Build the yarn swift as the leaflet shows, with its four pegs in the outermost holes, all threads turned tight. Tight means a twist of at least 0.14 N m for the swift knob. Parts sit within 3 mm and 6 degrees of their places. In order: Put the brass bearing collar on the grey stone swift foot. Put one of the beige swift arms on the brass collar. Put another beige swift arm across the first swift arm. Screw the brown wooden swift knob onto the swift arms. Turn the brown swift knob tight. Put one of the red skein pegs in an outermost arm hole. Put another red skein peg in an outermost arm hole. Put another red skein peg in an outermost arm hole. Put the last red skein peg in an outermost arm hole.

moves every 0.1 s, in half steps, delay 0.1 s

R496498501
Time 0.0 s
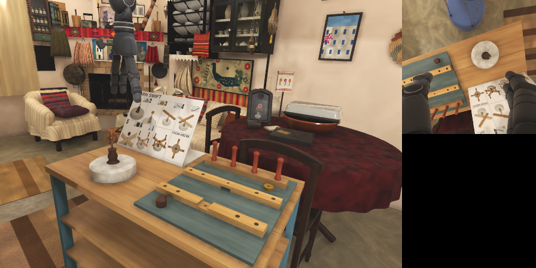C518 R442530445500600500442500582152t500408677i515590678m485590678e487410351

B503496504
B510486514
B518473525
B525464534
R507500496 B529459539
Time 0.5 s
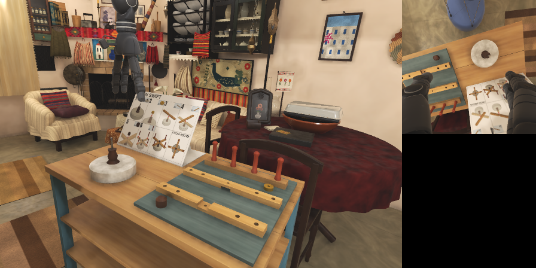C518 R447530449500600500436500576152t500408677i515590678m485590678e498411358

B529459539
B525465534
B518475524
B508488511
hold
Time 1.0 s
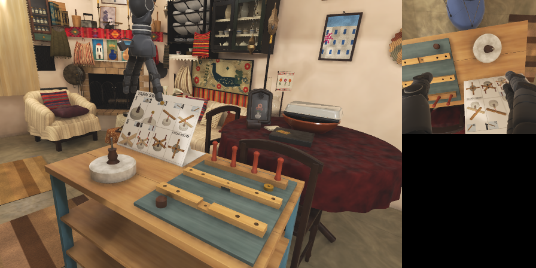C518 R453530454500600500429500571152t500408677i515590678m485590678e512410370

hold
hold
hold
hold
hold
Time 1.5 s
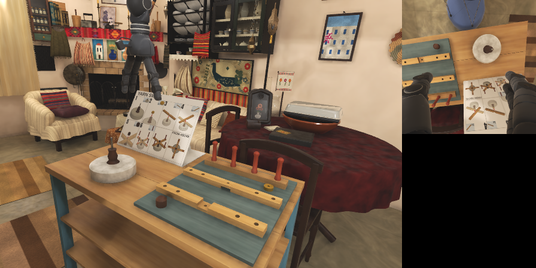C518 R453530454500600500429500571152t500408677i515590678m485590678e513411369

hold
hold
hold
hold
R498506499e502512499
